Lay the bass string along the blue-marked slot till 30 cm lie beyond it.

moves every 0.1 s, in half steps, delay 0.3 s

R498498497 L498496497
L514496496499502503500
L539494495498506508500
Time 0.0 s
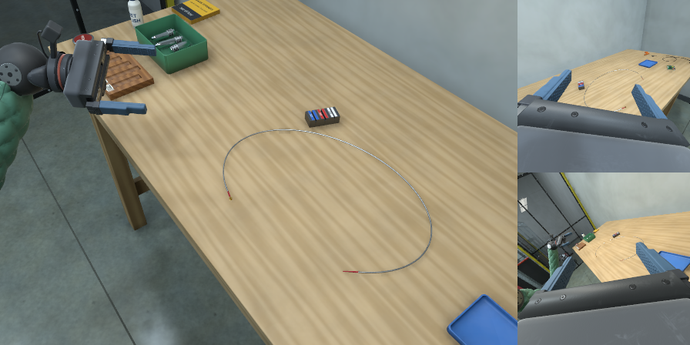C548 R553603269489507599596527509110e561691130 L453615409600507498496533406110e334706359

R501498497 L571492494498512515500
L595492493496516524500
L608496492497518530500
L612500492498520532500
L604504490500520531500
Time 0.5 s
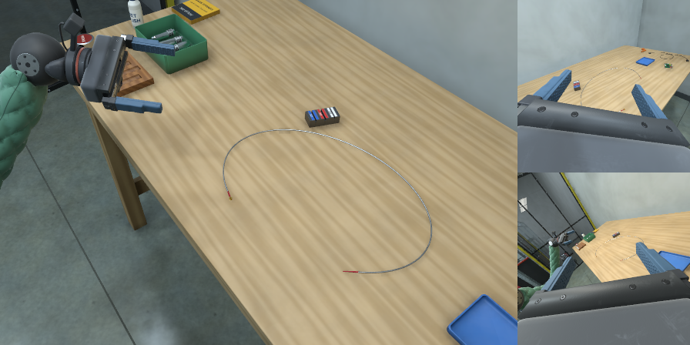C548 R553603269489507599596527509110e561691130 L464615408599514492488531406110e334699366

L595504491499518529500
L585506492500516526491e519336573
L571506494502514522500e521352557
L560508494503512517500e525374544
L555506494502510515500e528372537
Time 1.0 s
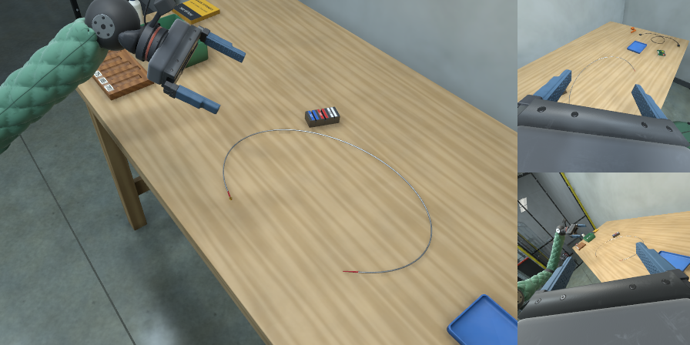C548 R553603269489507599596527509110e561691130 L491616407588540475464522409110e338665390

L549508496502510515489e521342530
L540504496503508512500e509316518
L529504498502506508500e508310502
L530506496502506508500e525322499
L529506498502504508500
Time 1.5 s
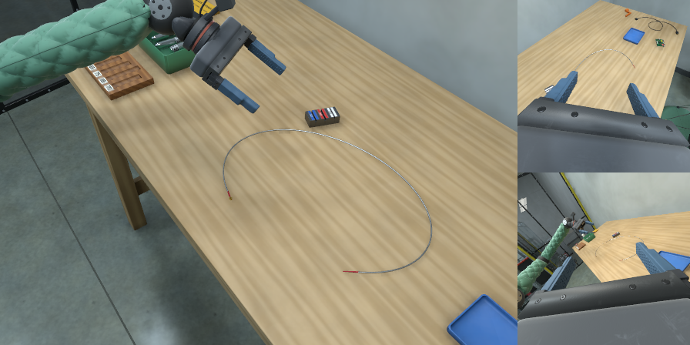C548 R553603269489507599596527509110e561691130 L506619407578553467452517414090e344630402

L532506494501506509500
L530506496502506508488
L539510495501508506500e567410501
L553514495500510507500
L564518493500512507500
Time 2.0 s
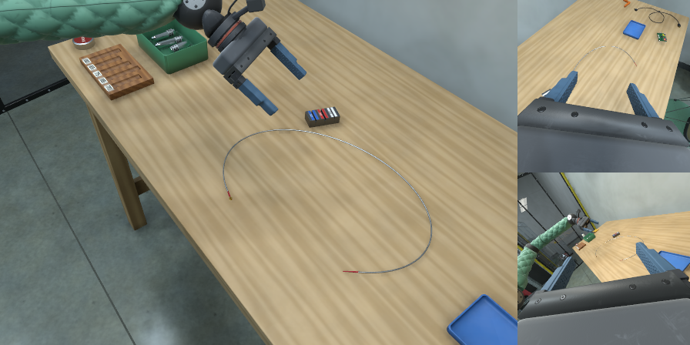C548 R553603269489507599596527509110e561691130 L515622407572559464446514417090e350593402

L570524492499514506487e611442509
L574526494498516504500e618456509
L578530494496516505487
L586540494496518505500
L592548493499518506488
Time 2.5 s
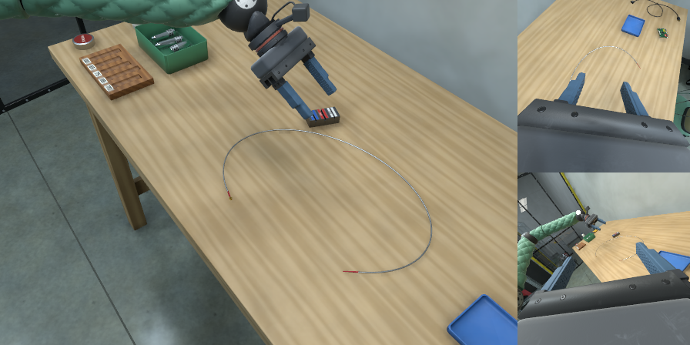C548 R553603269489507599596527509110e561691130 L530627406564563456437511423065e370574403

L593556494506518513500e654514506
L589562497513518520490e654528502
L583568498520518525500e658520490
L579572498524516523500
L564562498522514520500
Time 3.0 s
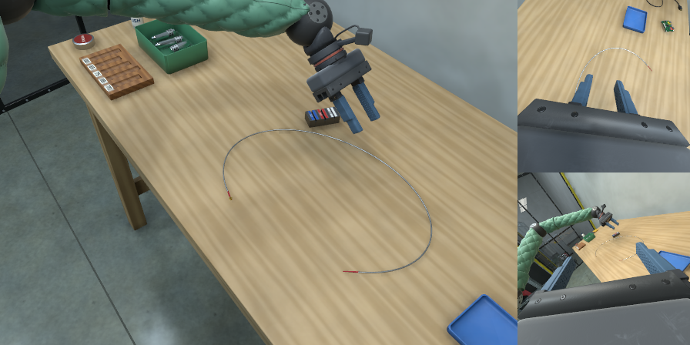C548 R553603269489507599596527509110e561691130 L554640405550568447424504435031e402571405

L548554498519510516500e608526481
L532538502514504510500e574532490
L521526504510500505500e553524491
L510510501e537512491
L502502499
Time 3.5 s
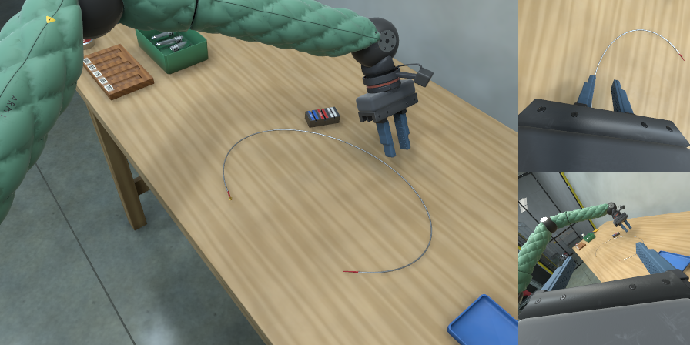C548 R553603269489507599596527509110e561691130 L571657405529584454416499445030e434574401

hold
hold
hold
L499496498
L498494497
L498492497
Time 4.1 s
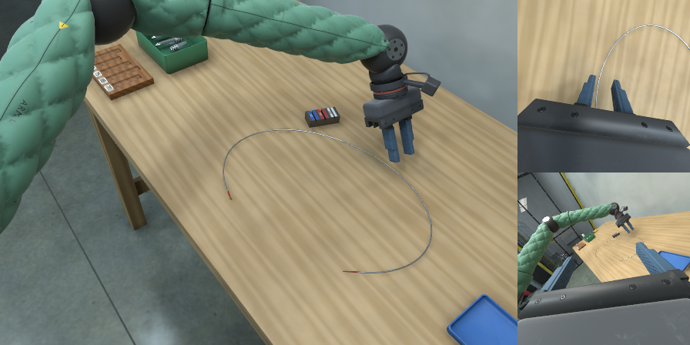C548 R553603269489507599596527509110e561691130 L573660406528586457416500445030e439576400

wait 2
L498496497
hold
L499500498504500502500
L502510499512500509500
L503518498523502514497
L505520497530502519500e560488472
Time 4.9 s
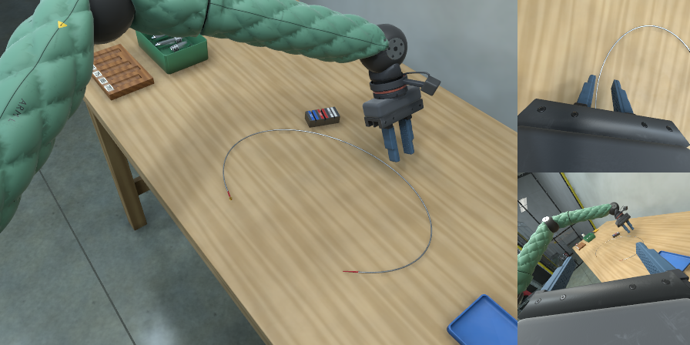C548 R553603269489507599596527509110e561691130 L573660406528586457417500445030e438575400

L503518498531500521500e559492473
L500520500531500521500e562492471
L499520498531500521500e566488466
L501522497531500521500e570490461
L502522499529500517500e565498465
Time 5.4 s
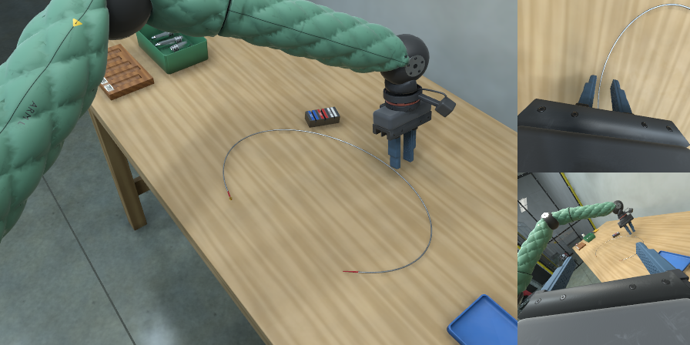C548 R553603269489507599596527509110e561691130 L574665406515596476416499445027e446571395

L502522499522500512497e550518481
L499520498511500507500e535530495
L497518499
L497510499
L497502499
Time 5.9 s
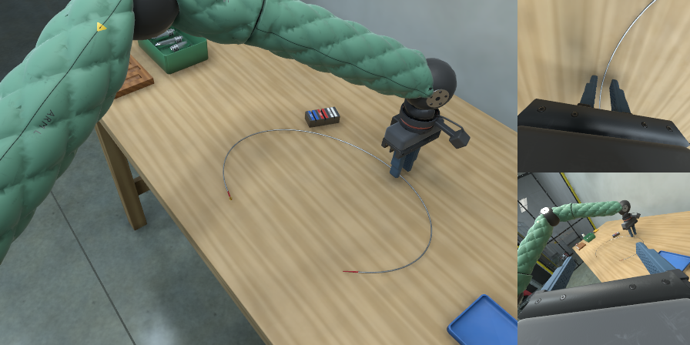C548 R553603269489507599596527509110e561691130 L575672406500600499416500445024e457567388

hold
L497500499500500500476
hold
hold
hold
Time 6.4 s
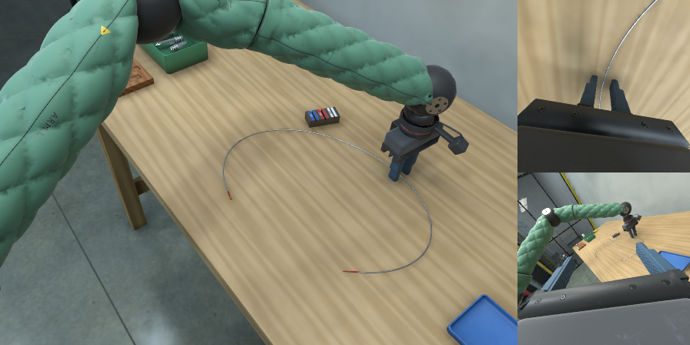C548 R553603269489507599596527509110e561691130 L575674406500600500416500445024e458568389

L499500498
L497490499
L497478502
L491460508
L485448514
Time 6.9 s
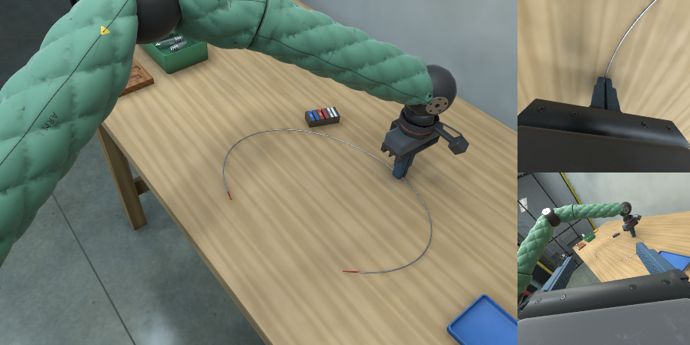C548 R553603269489507599596527509110e561691130 L575674406500600500416500445002e458568389

L479450520
L479464520
L488480515
L494490506
hold
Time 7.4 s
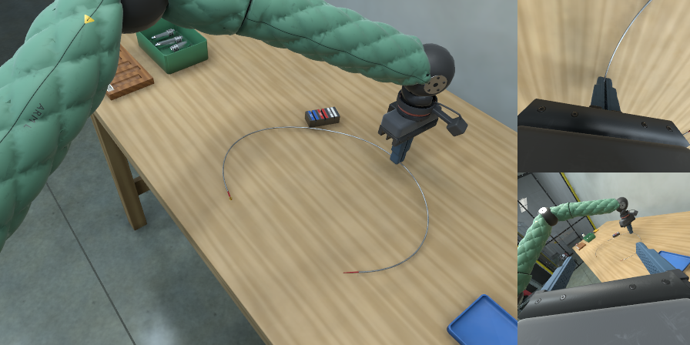C548 R553603269489507599596527509110e561691130 L571664409500600500416500445002e454565389

hold
L481482500500502500500
L462468503500504500500
L441456515500506500500
L432454528500508500500
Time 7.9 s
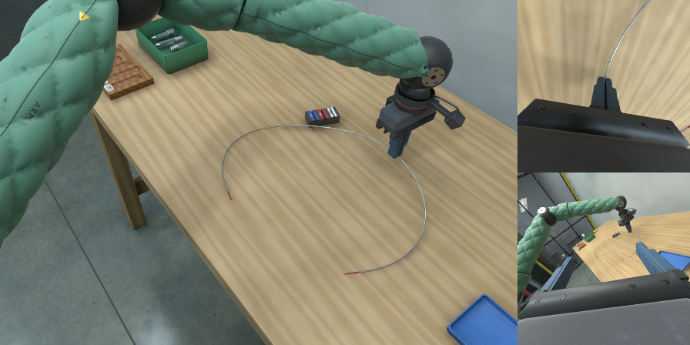C548 R553603269489507599596527509110e561691130 L571663411500600500416500446002e452564390

L433460544500508500500
L436470556501508502500
R500498500 L440478563499508503500
L443484568500508500500
L445490571500508500500
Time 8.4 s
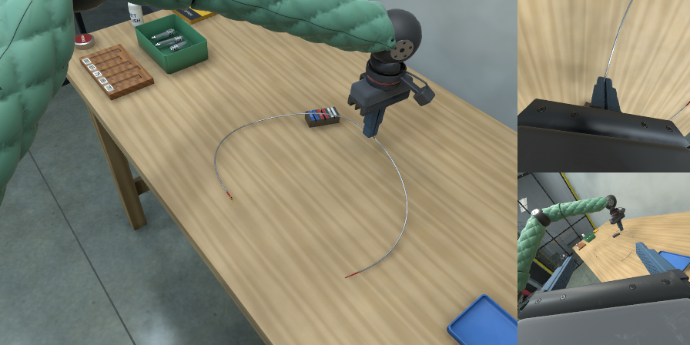C548 R553603269489507599596527509110e561691130 L555653418500600500413500451002e437560394

L448496572500508500500
L452502574501508502500
L453508576501510502500
L457512576503510501500
L459518575502508499500
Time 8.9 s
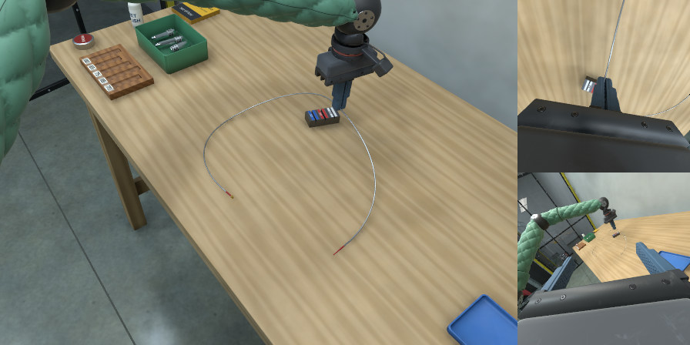C548 R553603269489507599596527509110e561691130 L542651436500600499409500457002e425563398

L461528571500508500500
L464536567500508500500
L471542553
L481536533502504499500
L487530517
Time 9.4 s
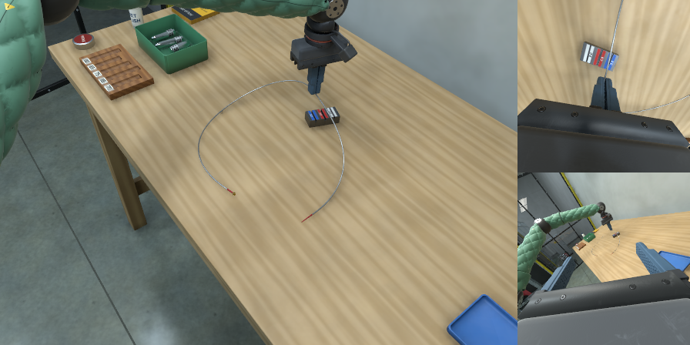C548 R553603269489507599596527509110e561691130 L531658456499600499406499465002e419570402

L493520507
L497510502
L497502499
hold
hold
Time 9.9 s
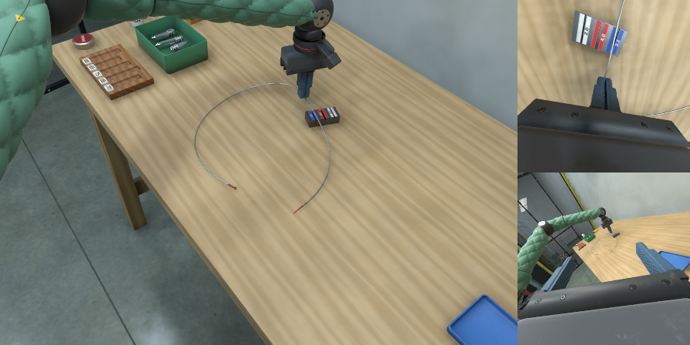C548 R553603269489507599596527509110e561691130 L527667463500600500406500467001e419576405

hold
hold
hold
L500494496
hold
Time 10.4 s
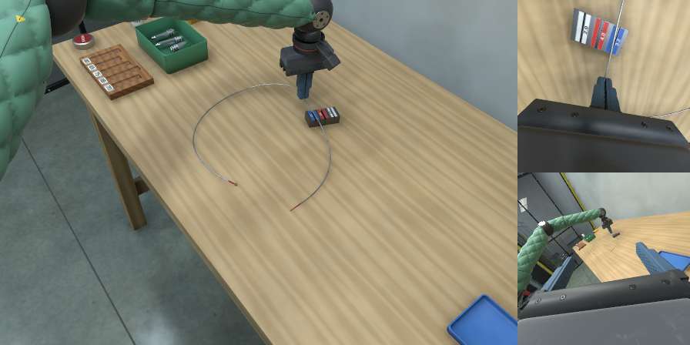C548 R553603269489507599596527509110e561691130 L527667464500600500406500467001e419576405

hold
hold
hold
hold
hold
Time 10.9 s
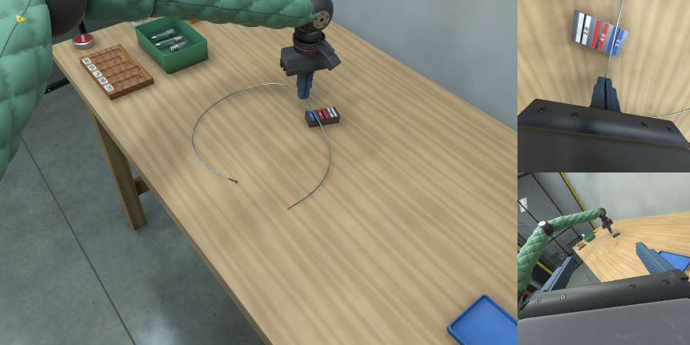C548 R553603269489507599596527509110e561691130 L527667463500600500406500467001e419576405

hold
hold
hold
hold
hold
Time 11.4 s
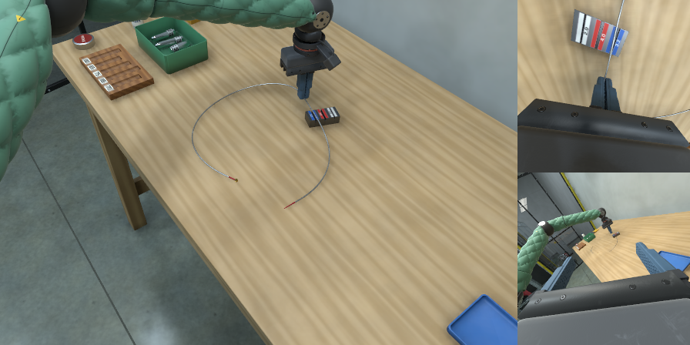C548 R553603269489507599596527509110e561691130 L527667463500600500406500467001e419576405

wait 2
L501498497500508500500
L503498498500516500500
L504500500500518500500
L504498500500516500500
L502500496501512502500
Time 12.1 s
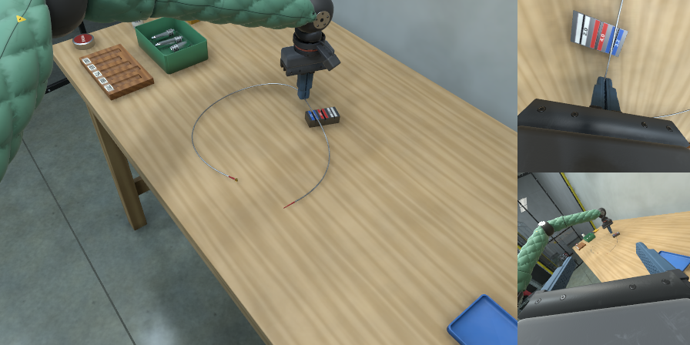C548 R553603269489507599596527509110e561691130 L527667463500600500404500471001e419576405

L501502494
L501504494502500499500
L500504496
L500502496
L501502494
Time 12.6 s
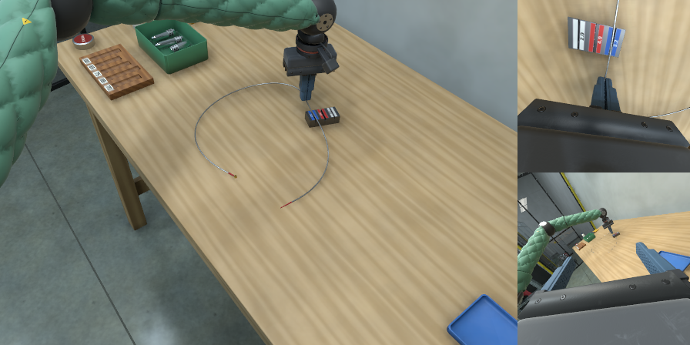C548 R553603269489507599596527509110e561691130 L529668463499600500402499480001e421577405

L502500492
L502498487
L499494484
L501494483
L501496483500498500500
